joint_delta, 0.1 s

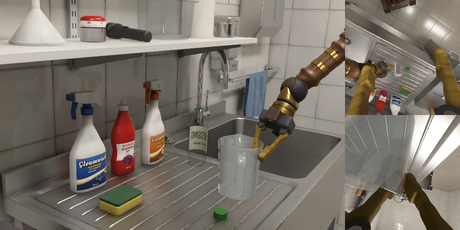R joints 136 -10 -6 90 83 -28 -103, 635 -134 1019, 56 36 -74, -61 79 -7, 2. L joints 152 -15 34 38 -5 -110 34, 434 -8 1336, 0 0 -100, 0 100 0, 100. Torso joints 388. Camera 1030 750 1357, -18 -95 -25, -98 17 3

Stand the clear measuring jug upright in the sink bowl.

R511493492498484489525498 L501501500502500501500500
